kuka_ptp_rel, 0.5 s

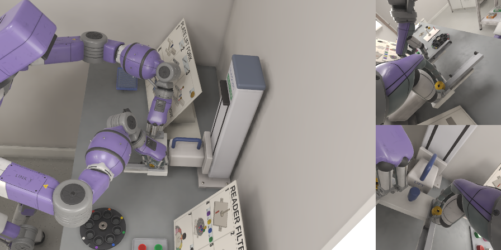R joints 118 27 -91 101 50 -84 85, 578 -34 904, -1 1 -100, 99 -13 -1, 17, tips 14 30 124, 23 62 125, 6 62 124, -10 43 56. L joints 110 31 -73 64 111 -84 -72, 578 107 906, 1 1 -100, 23 97 1, 17, tips 16 -30 124, 24 -63 125, 6 -63 125, -10 -42 57. Torso joints 365. Base. Camera 503 -811 2026, 14 64 -76, 99 -5 14

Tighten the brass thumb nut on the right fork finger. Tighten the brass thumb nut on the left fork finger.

R: PTP_REL {A1 0.05, A2 5.05, A3 -0.20, A4 2.61, A5 1.63, A6 11.31, A7 -15.10}
R: GRIP(22.6)
R: SET_thumb({thumb_x -4.3, thumb_y -20.5, thumb_z 5.5})
R: SET_index({index_x 0.8, index_y 9.6, index_z 2.3})
R: SET_middle({middle_x 0.0, middle_y 8.0, middle_z 2.2})
L: PTP_REL {A1 0.17, A2 6.90, A3 -3.32, A4 11.79, A5 -0.71, A6 13.06, A7 17.89}
L: GRIP(22.5)
L: SET_thumb({thumb_x -0.1, thumb_y 17.4, thumb_z 4.6})
L: SET_index({index_x 1.4, index_y -10.3, index_z 2.4})
L: SET_middle({middle_x 0.2, middle_y -9.3, middle_z 2.8})
SET_torso({t1 0.8})
